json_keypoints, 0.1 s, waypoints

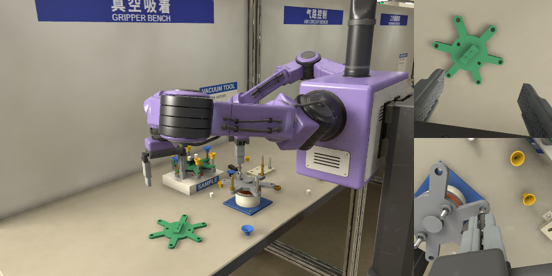R 457 -35 142, 0 0 -100, 77 -63 0, 8. L 449 336 197, 0 0 -100, 40 92 0, 94. Base. Camera -254 926 585, 64 -71 -29, -75 -67 -3
{"right": {"points": [456.9, -34.8, 261.6, 446.2, -26.0, 141.6, 467.5, -43.6, 141.6]}, "left": {"points": [449.5, 336.3, 317.0, 472.2, 388.6, 197.1, 426.7, 284.1, 197.0]}, "base": [0.0, 0.0, 0.000]}

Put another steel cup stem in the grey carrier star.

{"right": {"points": [456.3, -34.7, 251.1, 448.6, -28.4, 131.1, 464.1, -41.1, 131.1]}, "left": {"points": [449.1, 336.4, 317.2, 471.0, 388.9, 197.2, 427.0, 283.7, 197.2]}, "base": [0.0, 0.0, 0.001]}
